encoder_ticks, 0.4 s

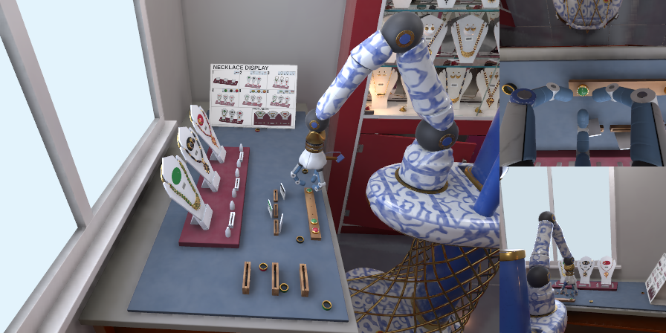R joints -10 26 -18 128 16 28 -80, 411 -36 912, 0 0 -100, 51 86 0, 32, tips 0 -25 133, 21 12 132, -21 12 132. Torso joints 585. Base. Camera 563 904 1602, 5 -83 -55, -100 -6 -1
1934,2343,1845,3507,2233,2367,1138,32,0,-25,133,21,12,132,-21,12,132,585,0,0,2048

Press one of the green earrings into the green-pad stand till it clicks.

1962,2388,1876,3507,2258,2320,1115,32,0,-24,133,21,12,132,-21,12,132,585,0,0,2048
